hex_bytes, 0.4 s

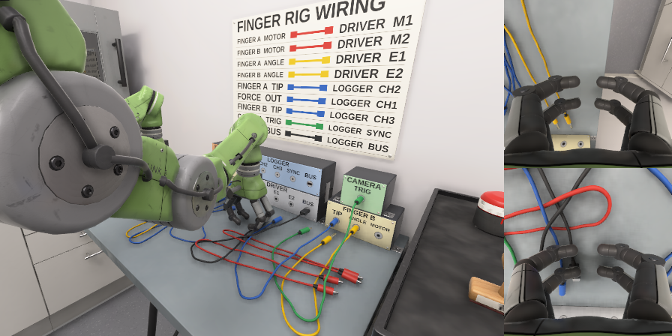R -5 365 599, 1 100 0, -80 1 60, 25, tips 18 -20 130, 18 20 130, -18 21 131, -18 -19 129. L -299 309 750, 0 100 0, -76 0 65, 21, tips 18 18 131, 18 -19 130, -18 -18 131, -18 18 131. Base. Camera 370, 0 32 95, 100 -1 0

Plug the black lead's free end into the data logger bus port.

7CE80C8177E881C966E2B8038497F88007C08018007C38018008647D67FB802803800800800D4D8008008008008008008008008008008008007FC801800
